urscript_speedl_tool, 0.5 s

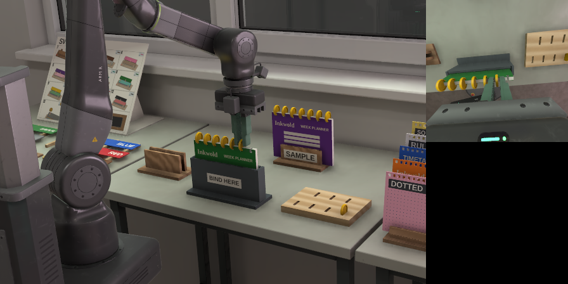R 29 550 1572, 0 100 0, 81 0 -58, 12. Camera 704, -2 33 94, 100 7 0

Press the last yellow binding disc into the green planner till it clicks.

speedl(in_tool([-0.001, 0.006, -0.044, 0.00, 0.00, 0.00]), a=5)
rq_move(213)
